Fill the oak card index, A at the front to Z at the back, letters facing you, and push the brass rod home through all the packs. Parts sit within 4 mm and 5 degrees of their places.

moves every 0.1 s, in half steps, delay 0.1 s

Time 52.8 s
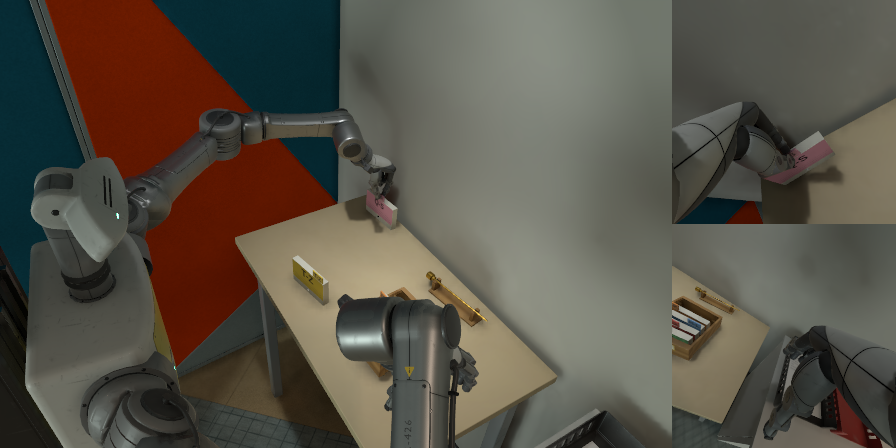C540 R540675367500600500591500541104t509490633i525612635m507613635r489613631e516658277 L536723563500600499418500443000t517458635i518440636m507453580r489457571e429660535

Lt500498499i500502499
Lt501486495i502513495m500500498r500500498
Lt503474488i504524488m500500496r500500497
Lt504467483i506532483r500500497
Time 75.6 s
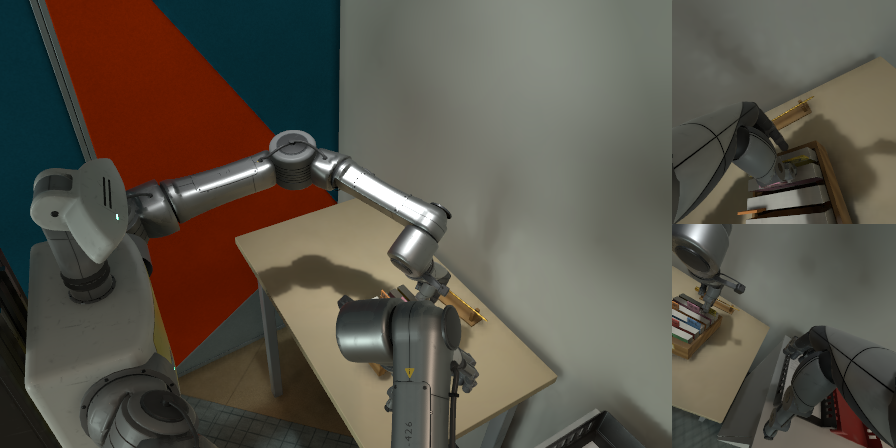C540 R540675367500600500591500541104t509490633i525612635m507613635r489613631e516658277 L556721450488599494433488427012t515470635i517430635m507452577r489456571e479649491

Lm500500502
hold
Lm500500501
hold
R497500501 L497498503
R495512490 L497480501
R493528474 L499458504t500500499i499498500
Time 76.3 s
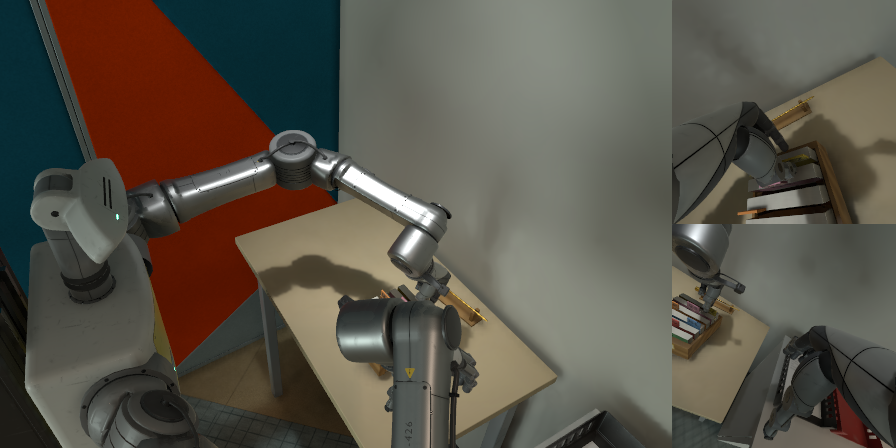C540 R540675367500600500591500541104t509490633i525612635m507613635r489613631e516658277 L556721451488599494433488427010t516468634i517431635m507453580r489456571e479649491

R488548453 L505450526498502499500t499506500i500495500
R485562439 L511458556496506500500t499509500i500494500
R486564441 L514486574495508502500t499507500i500495500
R488558448e412458440 L517512577494508504500
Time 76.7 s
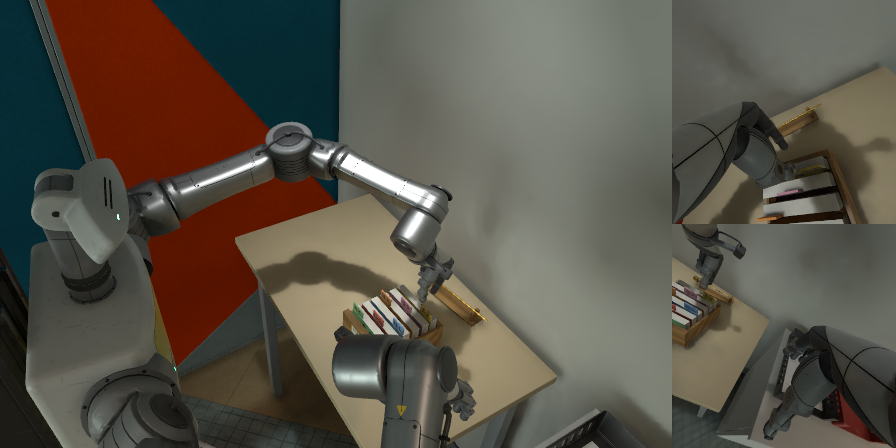C540 R539685358500600500591500541104t509490633i525612635m507613635r489613631e504658265 L558713456488599493432487428015t515471634i517427635m507452580r489456571e477645494

R490554453 L520528581494508504500
R490546460 L522534588493508502500
R491536467 L523538597493510502500
R495520481e481506488 L525540602492510503500
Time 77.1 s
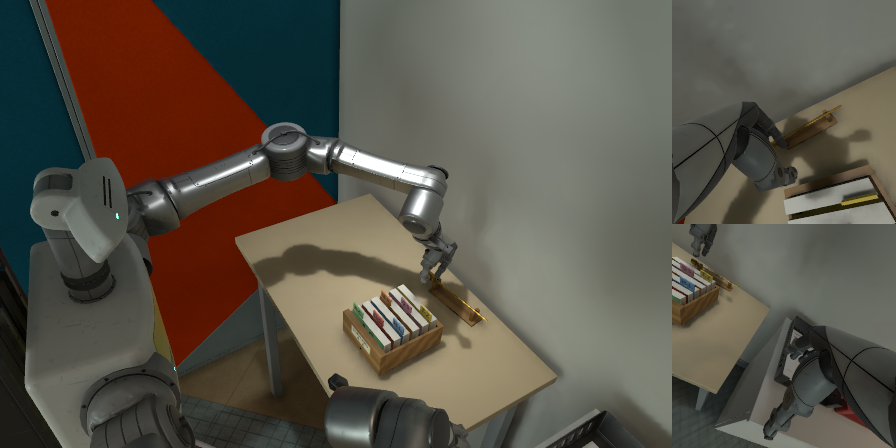C540 R537696348500600500591500541104t509490633i525612635m507613635r489613631e487648254 L562717473484598489428481433020t514475634i517425635m507452580r489456571e473651500

Re495502496 L524538597492510503500
L518530580496508500500
R494498498 L512520556496506499500
L504508527
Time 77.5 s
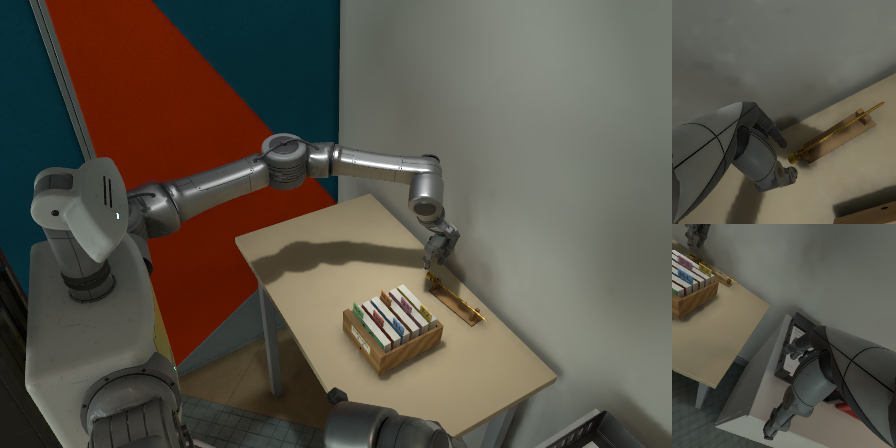C540 R537699346500600500591500541104t509490633i525612635m507613635r489613631e484649253 L567725492480597485424475439020t514475634i517424635m507452580r489456571e472659503

hold
hold
hold
L497500501
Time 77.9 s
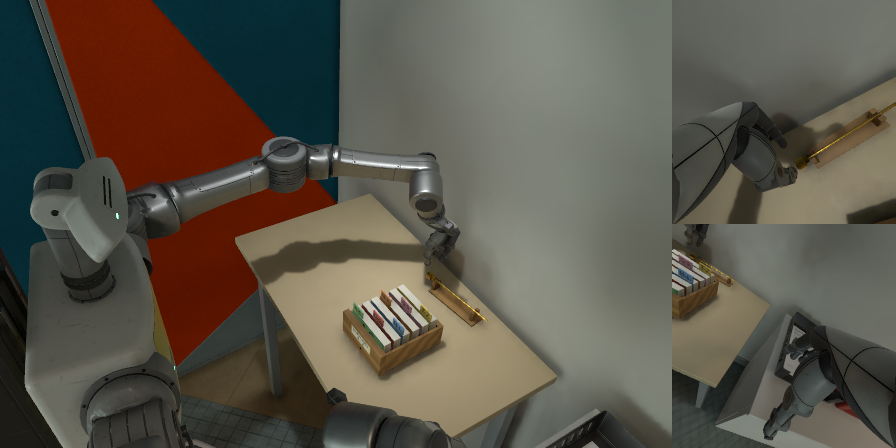C540 R536699346500600500591500541104t509490633i525612635m507613635r489613631e484650253 L568726496481597485423475441020t514475634i517424635m507452580r489456571e472661503

hold
hold
R494496500
hold
hold
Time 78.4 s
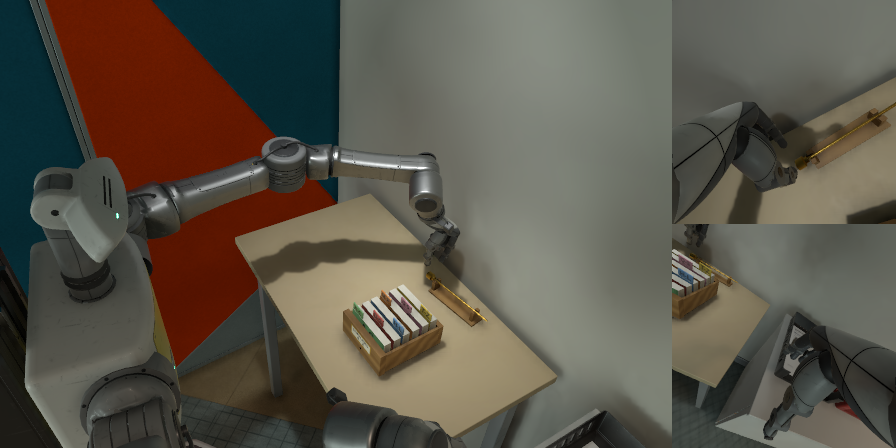C540 R536699346500600500591500541104t509490633i525612635m507613635r489613631e484650253 L568726496481597485423476441020t514475634i517424635m507452580r489456571e472661503

hold
L494512498
L493526495
L491536495499500502500
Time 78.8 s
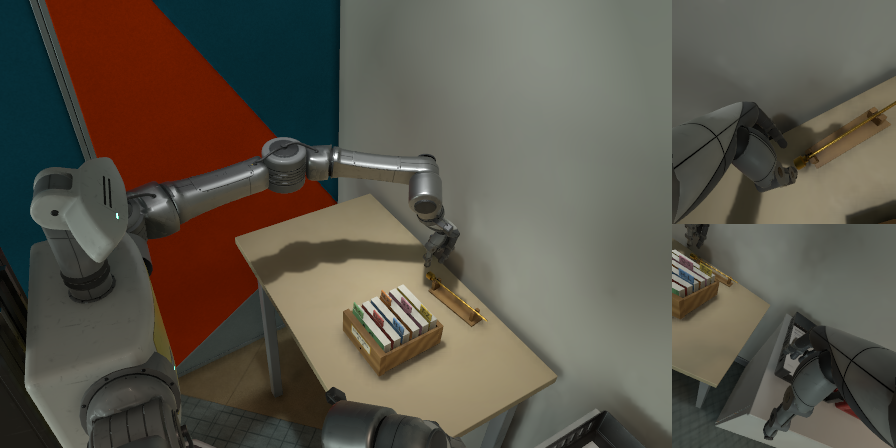C540 R536699346500600500591500541104t509490633i525612635m507613635r489613631e484649253 L568728495481597485423476441020t514475634i517424635m507452580r489456571e472661503

L490536494
L489532496
L491526496
L494514500
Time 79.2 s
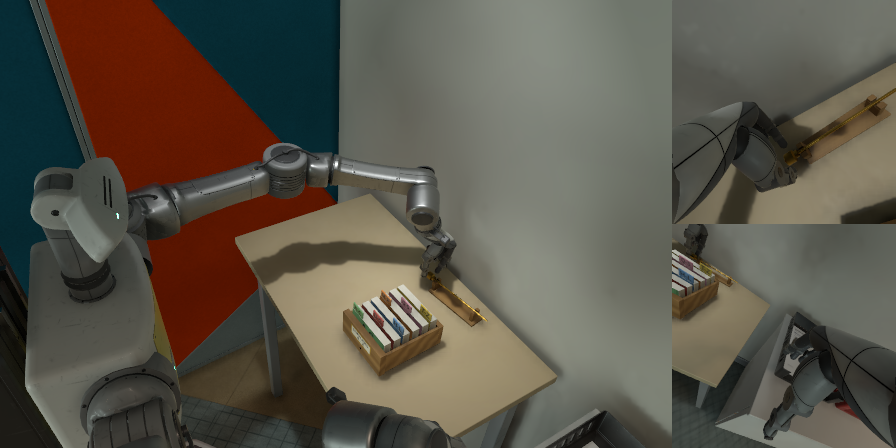C540 R536699346500600500591500541104t509490633i525612635m507613635r489613631e484649253 L566736494480597485424475441020t514475634i517424635m507452580r489456571e472665503

L496504500
hold
Lt500498500i499503500
Lt501496501i500504500
Li500504500
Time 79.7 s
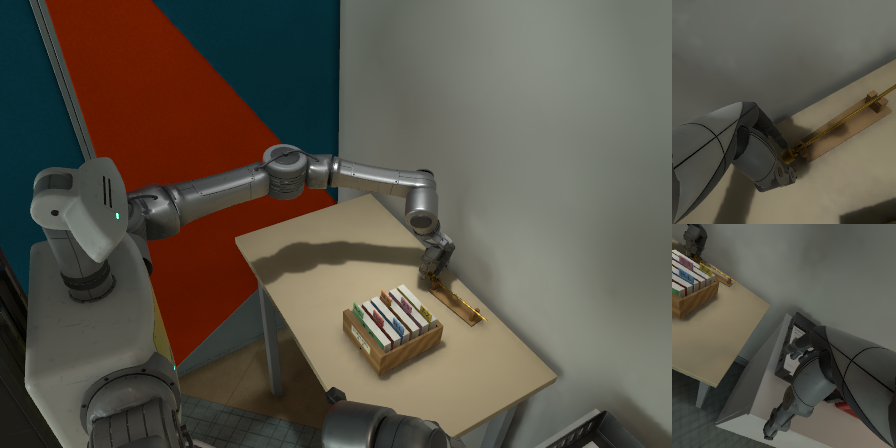C540 R536699346500600500591500541104t509490633i525612635m507613635r489613631e484649253 L566737494480597485424475441019t515474634i516426635m507452580r489456571e472666504

Lt500497500i500505500
Lt501495500i500505500
Li500505500
Lt501496500i501505500
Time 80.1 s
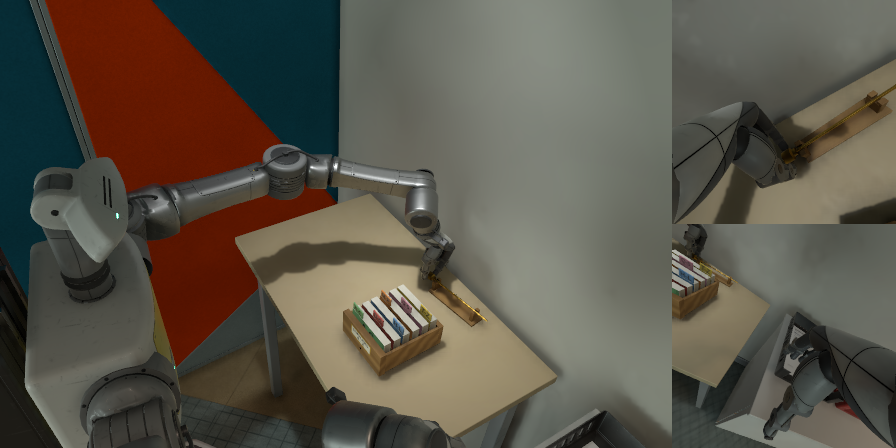C540 R536699346500600500591500541104t509490633i525612635m507613635r489613631e484649253 L566737494480597485424475441011t515469634i516431635m507453580r489456571e472666504

Lt501496500i501505500
Lt500496500i500503500
Lt500496499i500504499
Lt501490497i502510496m500500498r500500498
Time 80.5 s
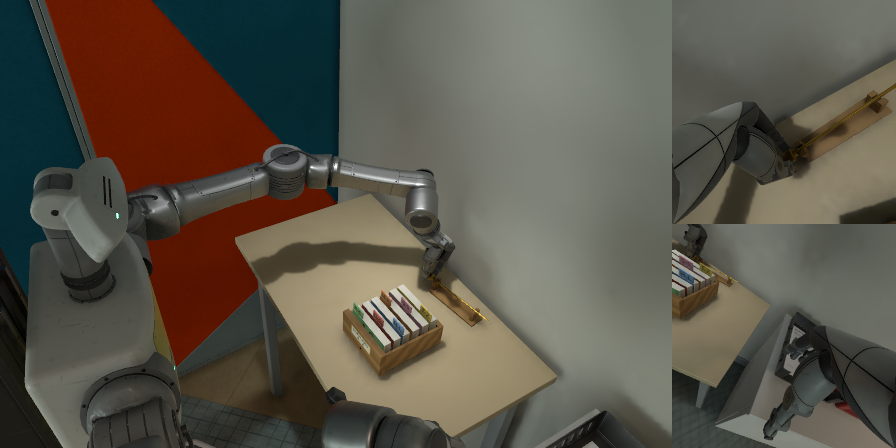C540 R536699346500600500591500541104t509490633i525612635m507613635r489613631e484649253 L566737494480597485424475441007t516466635i517434636m507453580r489456571e472666504

Lt501484495i503517494m500500496r500500497
Lt502484495r500500497
Lt501483494i502517494m500500497r500500497
Lt501483494m500500497r500500497
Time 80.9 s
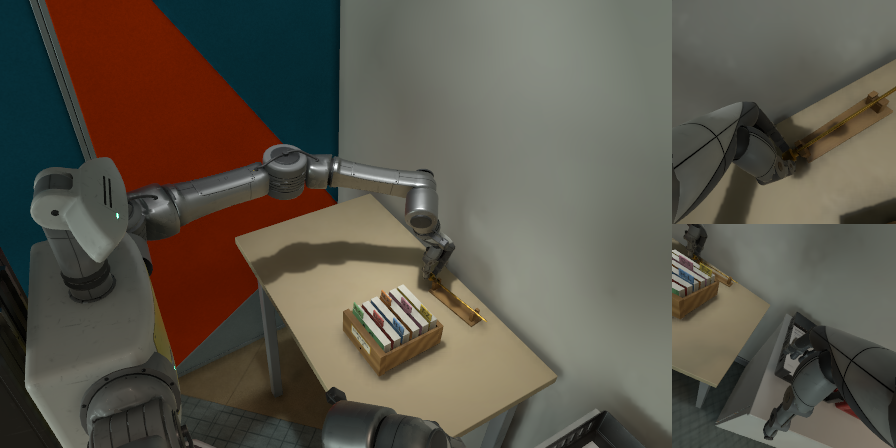C540 R536699346500600500591500541104t509490633i525612635m507613635r489613631e484649253 L566737494480597485424475441005t516465634i517436635m507452576r489456568e472666504

Lt502483495m500500497r500500497
Lt501483495m500500497r500500497
L497490501t501483495m500500497r500499497
L497474501t502483494m500500497r500499497
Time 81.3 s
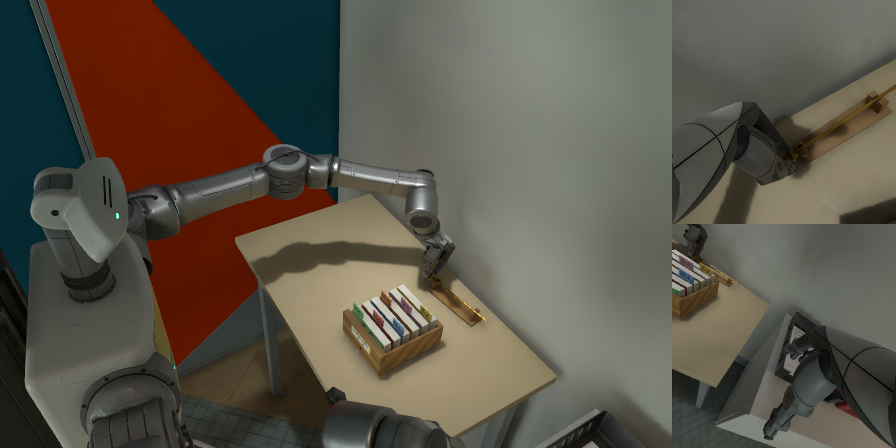C540 R536699346500600500591500541104t509490633i525612635m507613635r489613631e484649253 L566737494480597485424475441005t516465634i517436635m507452573r489456564e472666504

L496448499500496500500t501483494m500500497r500499497
L493422497500490500500t501483494m500500497r500499498
L485402490497484501500t501484495m500499497
L473398481497478503500t501484495r500498499
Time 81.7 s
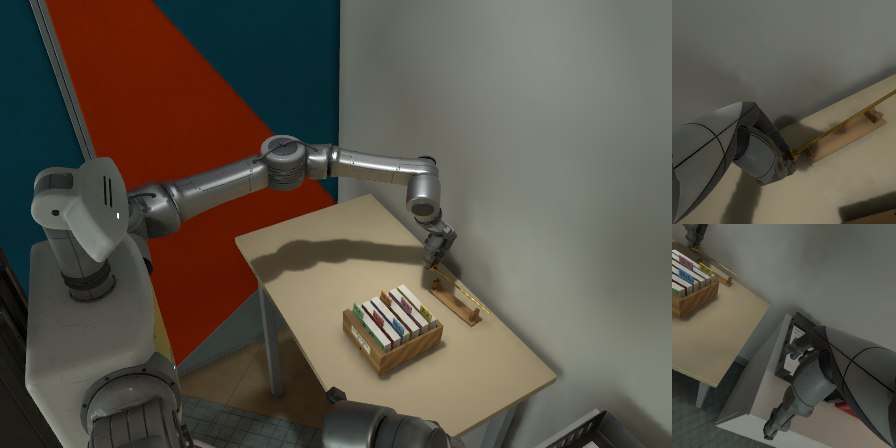C540 R536699346500600500591500541104t509490633i525612635m507613635r489613631e484649253 L566725493481597484427475437005t516465634i517435635m507452569r489455561e471660504

L457406466495472502500t501484495
L443418452495470502500t501483495
L431436441494468504500t501483495
L423456434494468504500t501483495
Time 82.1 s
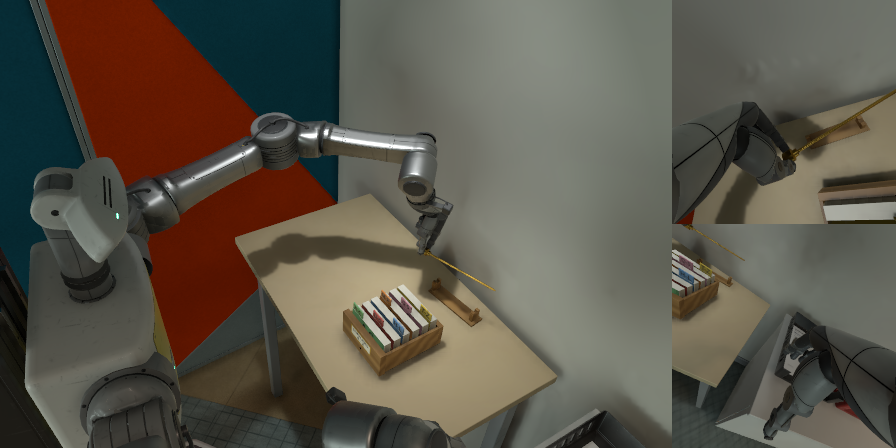C540 R536699346500600500591500541104t509490633i525612635m507613635r489613631e484649253 L557707485484596477441472424006t516465634i517436635m507451568r489453560e467648508

R496498499 L418476430493468506500t501483495
L415488426493470506500t501483494
L413496426494470504500t501483494
L413498426494470504500t501483494e496502505
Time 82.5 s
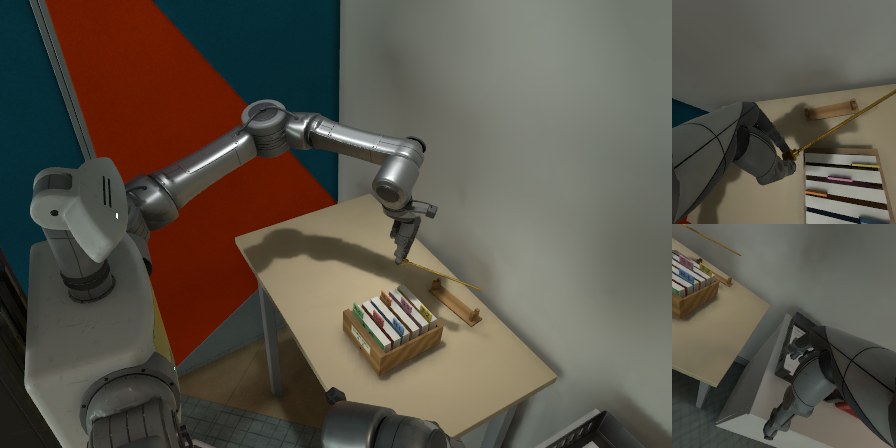C540 R536699346500600500591500541104t509490633i525612635m507613635r489613631e484650253 L540702470488595470460468414006t516465634i517435635m507451568r489453560e463642511

L414500424494470504500t501484495
L414502424494472504500t501484495
L414502424494472504500t501484495
L414500424494470504500t501484495
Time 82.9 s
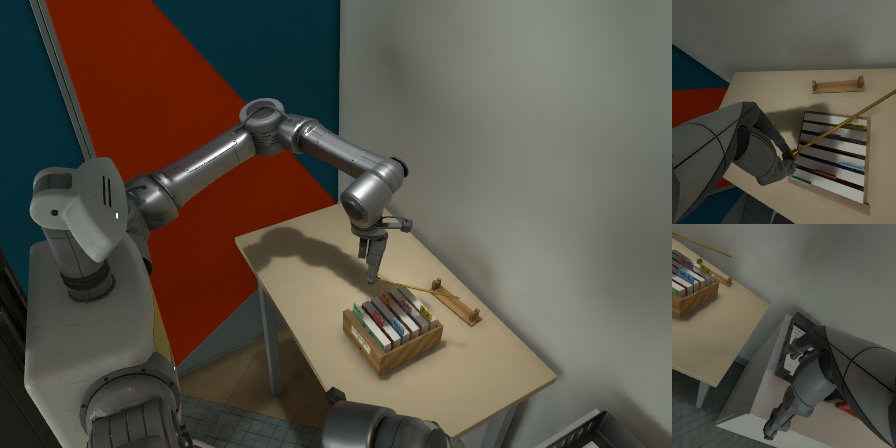C540 R536699346500600500591500541104t509490633i525612635m507613635r489613631e484649253 L523702454494594465479465409006t516465634i517435635m507451568r489453560e462641512

L412500423493470502500t501483495
L412502423494470500500t501483495
L411502425494470500500t501483495
L412502423493470502500t501483495
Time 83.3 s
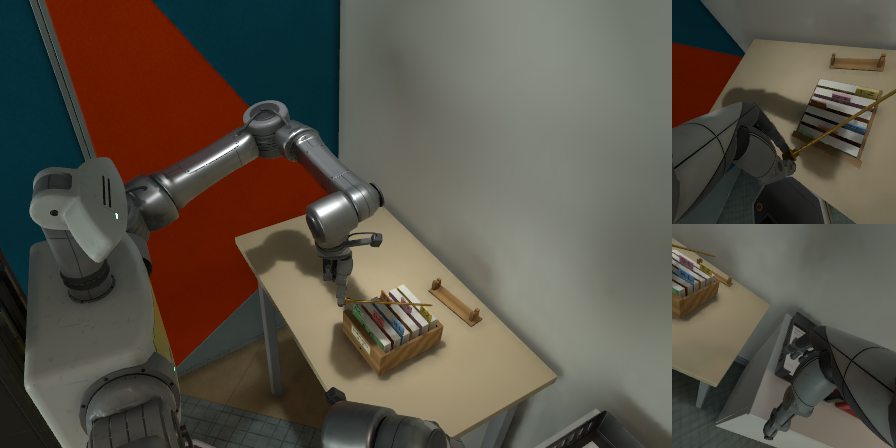C540 R536698346500600500591500541104t509490633i525612635m507613635r489613631e484649253 L505703438503592462500461408006t516465634i517436635m507451568r489453560e465641509

L412508423493470502500t501483494
L414516424494470500500t501483494e537504454
L417528427494468500500t501483494
L419546432494468500500t501484495
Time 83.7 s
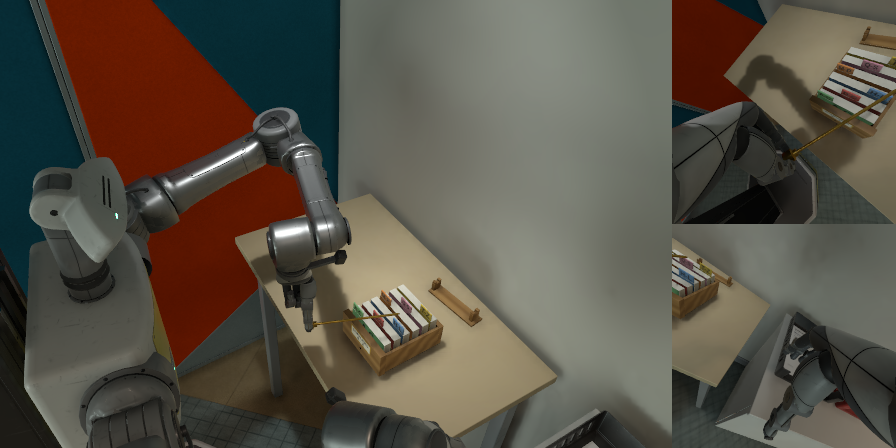C540 R536699346500600500591500541104t509490633i525612635m507613635r489613631e484649253 L488705422514591460519458411006t516465634i517435635m507451568r489453560e471641501

L429566440494470500500t501484495
L442582452494470500500t501484495
L456594464494474500500t501484495
L468602477496478500500t501484495
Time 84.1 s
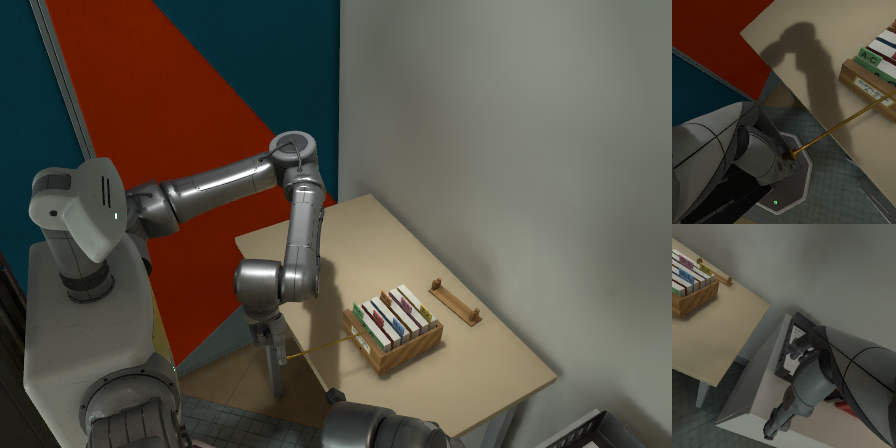C540 R536699345500600500591500541104t509490633i525612635m507613635r489613631e484649253 L476720410524589461538454419006t516465634i517435635m507451568r489453560e480649490

L479592488496482499500t501484495
L488572493496488499500t501484495
L493544497498494499500t501484495
L496518500t501484495
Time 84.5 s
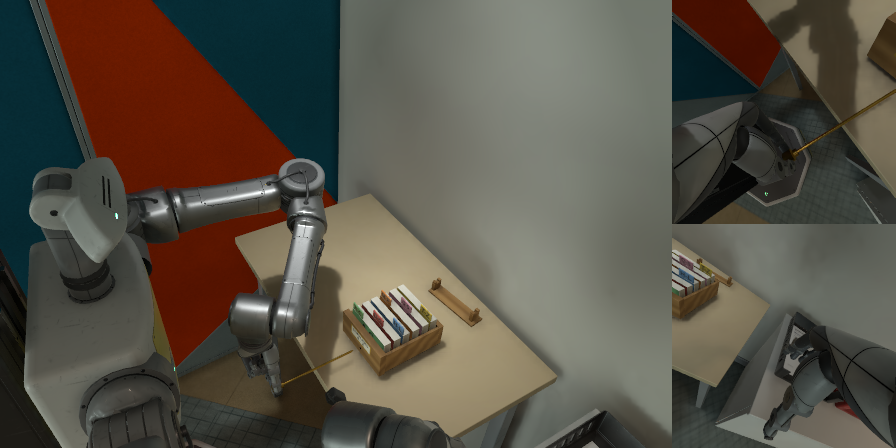C540 R536698346500600500591500541104t509490633i525612635m507613635r489613631e484649253 L472738408529588462546452425006t516465634i517435635m507451568r489453560e483664485

L497502501t501484495
Lt501484495
Lt501484495
Lt501484495
Lt501484495
L500498500t501484495
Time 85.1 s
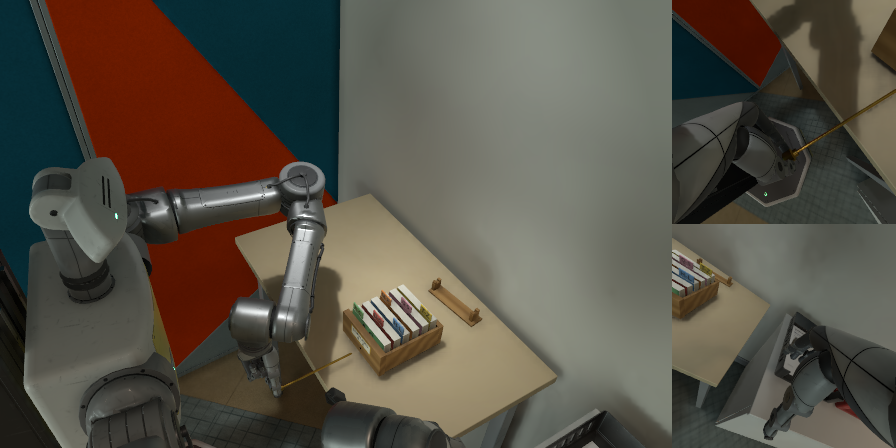C540 R536699346500600500591500541104t509490633i525612635m507613635r489613631e484649253 L472739408529588462547452425006t516465634i517435635m507451568r489453560e483666485

Lt501484495
Lt501484495
Lt501484495
Lt501484495
L499498502t501484495
L502498505t501484495
L507500509501500498500t501484495
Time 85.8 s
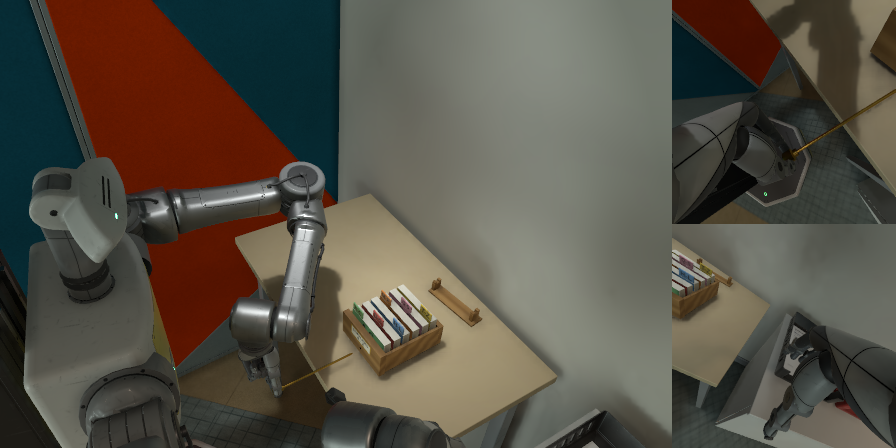C540 R536699346500600500591500541104t509490633i525612635m507613635r489613631e484649253 L473739408529588462547452425006t516465634i517435635m507451568r489453560e483666485

L508500512t501484495
L508500512t500484495
L505498508501500498500t500484495
Lt500484495
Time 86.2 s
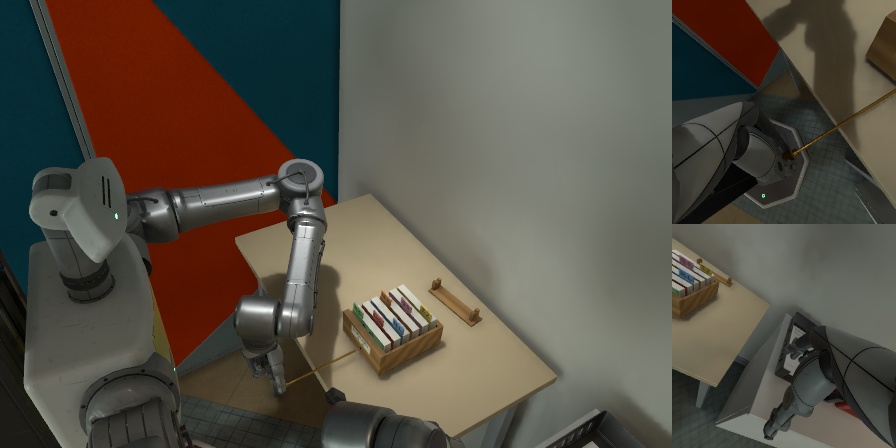C540 R536699346500600500591500541104t509490633i525612635m507613635r489613631e484649253 L475739410529588462546452425006t516465634i517435635m507451568r489453560e482665487

Lt500484495
Lt500483495
Lt500483495
Lt500483495
L499500502t500483494
Lt500483494
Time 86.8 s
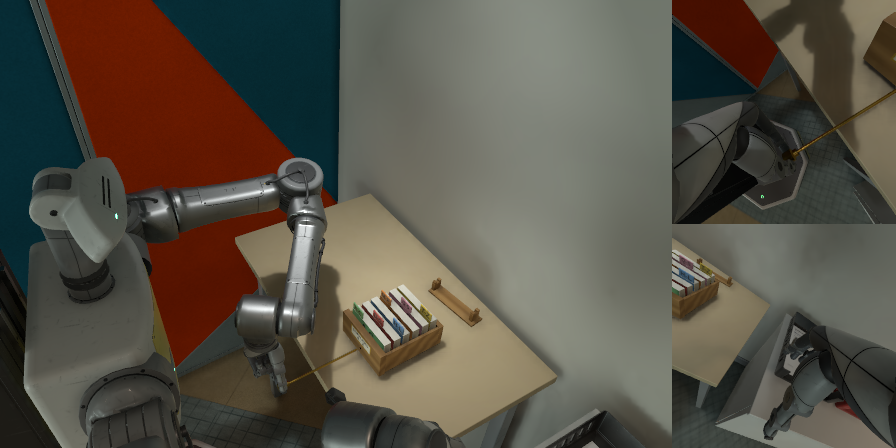C540 R536699346500600500591500541104t509490633i525612635m507613635r489613631e484649253 L475739410530588462546452425006t516465634i517436635m507451568r489453560e482665487

L501498503t500483494
L505498504t500484495
L509498505t500484495
L512498509t500484495
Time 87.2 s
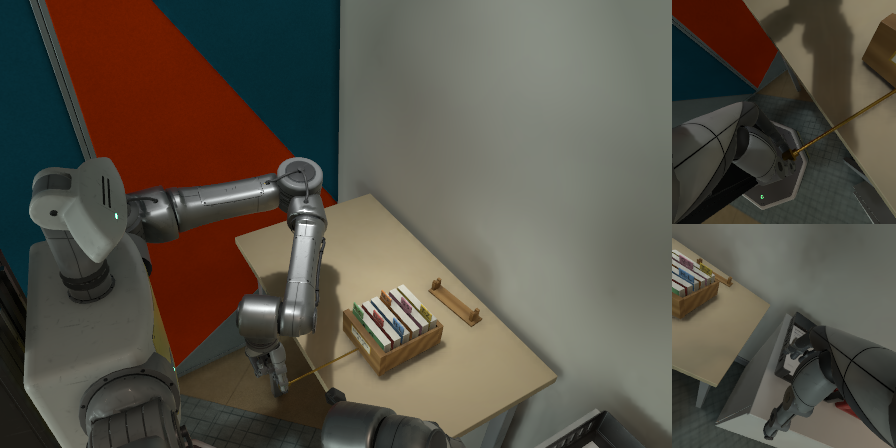C540 R536699346500600500591500541104t509490633i525612635m507613635r489613631e484649253 L476739410530588462546452425006t516465634i517435635m507451568r489453560e482665488

L512498509t500484495
L506500507t500483495
Lt500483495
Lt500483495
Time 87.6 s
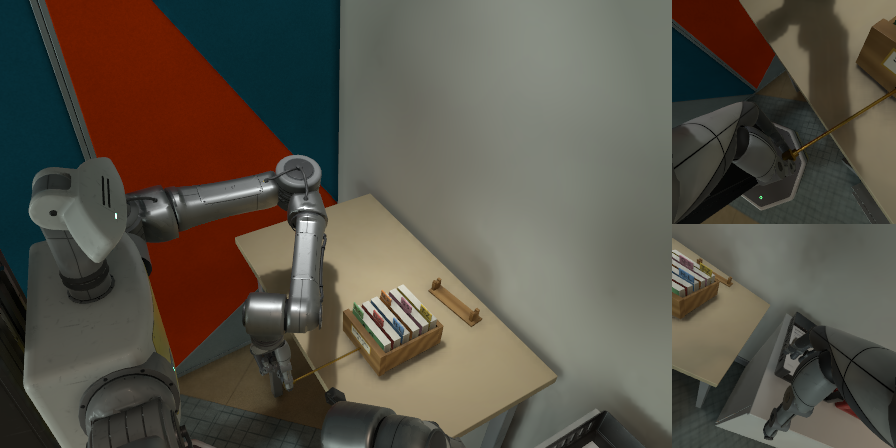C540 R536698346500600500591500541104t509490633i525612635m507613635r489613631e484649253 L478739412530588462546452425006t516465634i517436635m507451568r489453560e481664489

Lt500483494
L503498503t500483494
L512498509t500483494
L523498518t500483495
L533498526t500483495
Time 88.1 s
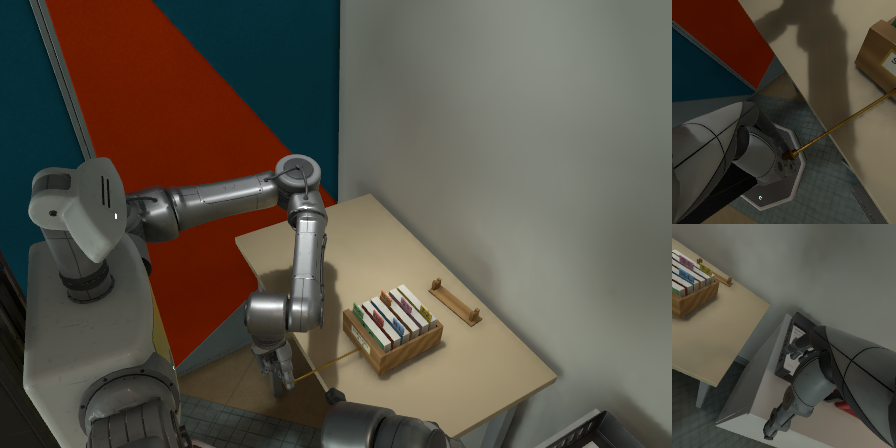C540 R536698345500600500591500541104t509490633i525612635m507613635r489613631e484649253 L479739412530588462546452425006t516465634i517435635m507451568r489453560e481664490

L540500529t500483495
L546500531t500483494
L549498534t500483494
L551498535t500483494
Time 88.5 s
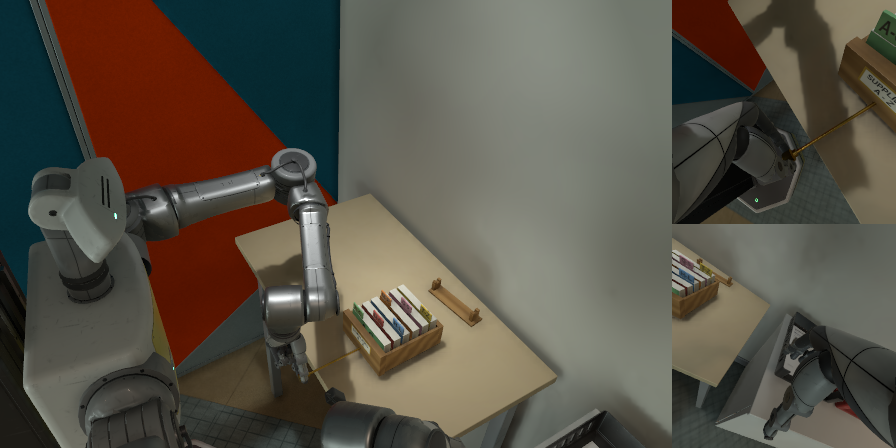C540 R536698346500600500591500541104t509490633i525612635m507613635r489613631e484649253 L487739417529588462546452425006t516465634i517436635m507451568r489453560e478663495

L549498534t500483495
L546498531t500483495
L537500525t500487496i502513496
L521500517t500496499i501504499
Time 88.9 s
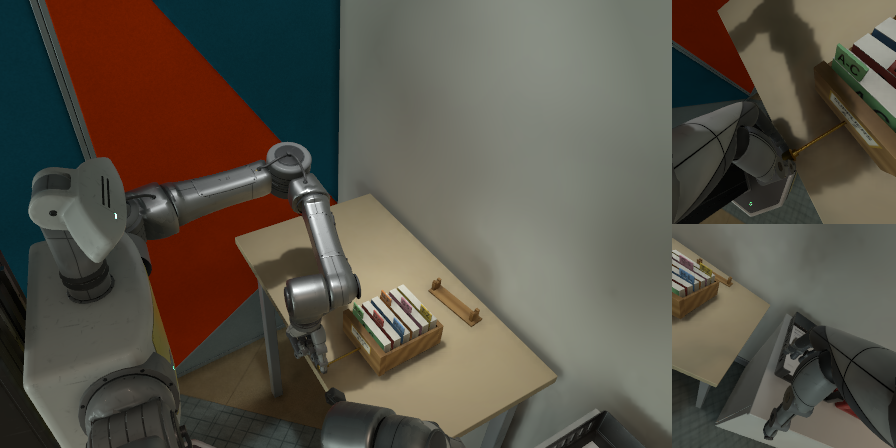C540 R536698346500600500591500541104t509490633i525612635m507613635r489613631e484649253 L497739424529588462546452425006t516465634i517436635m507451568r489453560e475662500

L506498507t500501500i500499500
hold
L496498499t500501500i500499500
hold
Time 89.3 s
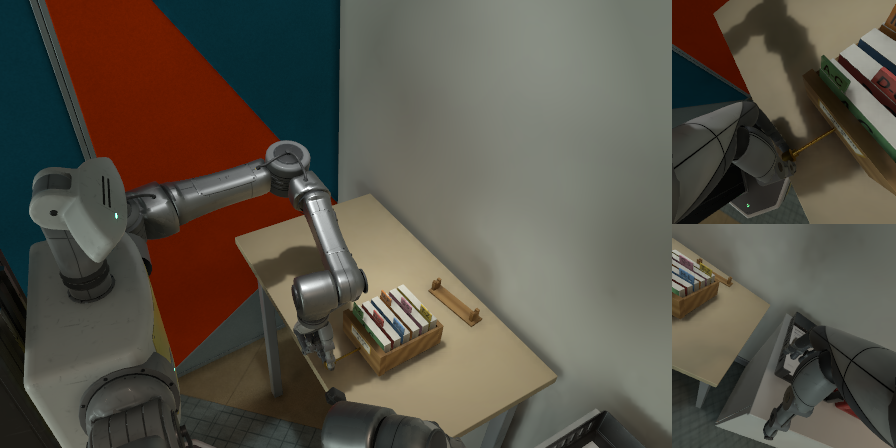C540 R536699346500600500591500541104t509490633i525612635m507613635r489613631e484649253 L500739425530588462546452425008t516467634i517434636m507451568r489453560e474662501

Lt500503500i500498500
Lt499505500i499494500m500501503r500502503
Lt499504500m500501505r500503507
Lt500502500m500502508r500503507
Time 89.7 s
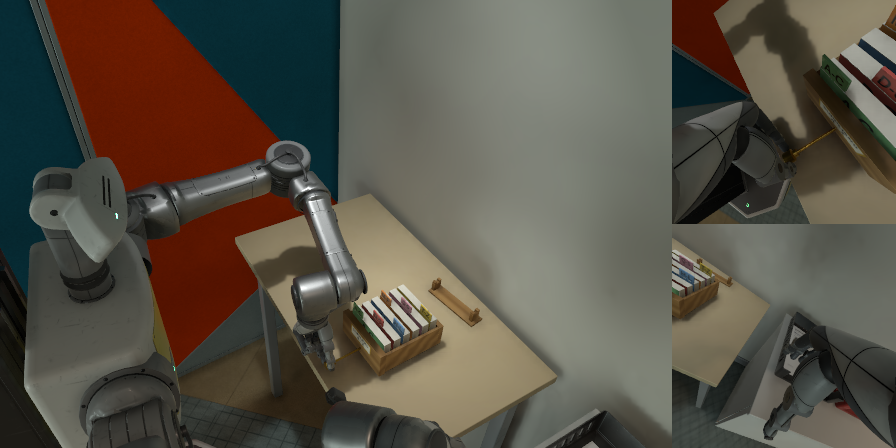C540 R536699346500600500591500541104t509490633i525612635m507613635r489613631e484649253 L500739425530588462546452425012t515469634i517431636m507451568r489453561e474662500

L496498499m500501504r500502507
L485498488499502504500m500500502
L479496477496502505500m499500502r500500503
L490490470496502505500
